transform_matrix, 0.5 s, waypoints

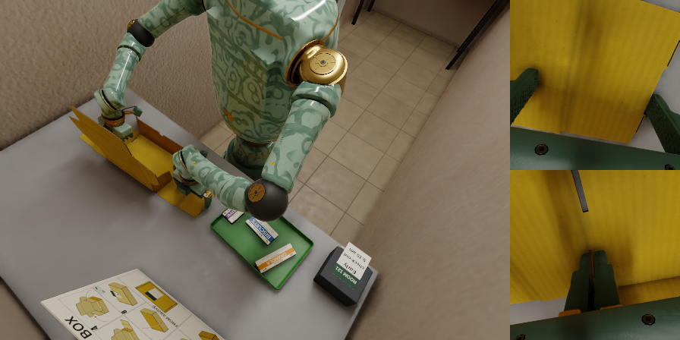R 483 -208 17, 21 7 -98, -33 95 0, 2. L 365 111 15, 1 -4 -100, -32 95 -4, 110. Base. Camera 540 543 876, -40 -38 -84, -78 61 9
right matrix: -0.923 -0.325 0.208 0.483 -0.318 0.946 0.070 -0.208 -0.219 -0.001 -0.976 0.017; gripper: 0.002
left matrix: -0.949 -0.315 0.014 0.365 -0.316 0.948 -0.037 0.111 -0.002 -0.040 -0.999 0.015; gripper: 0.110
base: 0.000 0.000 0.000

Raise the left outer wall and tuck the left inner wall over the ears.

right matrix: -0.923 -0.326 0.203 0.482 -0.319 0.945 0.067 -0.208 -0.214 -0.003 -0.977 0.004; gripper: 0.003
left matrix: -0.949 -0.314 0.027 0.370 -0.315 0.947 -0.068 0.098 -0.004 -0.074 -0.997 0.038
